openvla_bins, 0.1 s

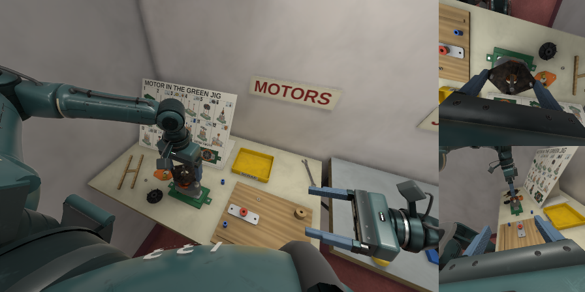R 204 139 366, -87 -5 50, 41 -63 66, 92. L -111 81 529, 0 73 69, -91 -28 30, 95. Base. Head 24 44. Camera 554, 0 -72 -69

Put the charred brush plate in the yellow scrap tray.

128 128 128 128 128 128 213 128 121 122 128 128 128 197 128 128 128 128 128
